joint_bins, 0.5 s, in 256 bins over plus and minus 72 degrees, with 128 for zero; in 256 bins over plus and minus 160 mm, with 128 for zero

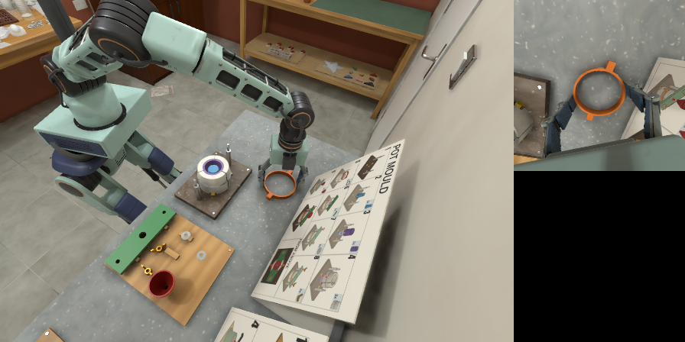R joints 26 55 36 77 -35 59 -84, 625 -48 868, 0 -1 -100, 98 18 0, 103. Torso joints 343. Base. Camera 602 -495 1482, -8 61 -79, 98 20 6

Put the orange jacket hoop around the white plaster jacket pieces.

130 118 130 131 134 134 132 179 128 128 128 128
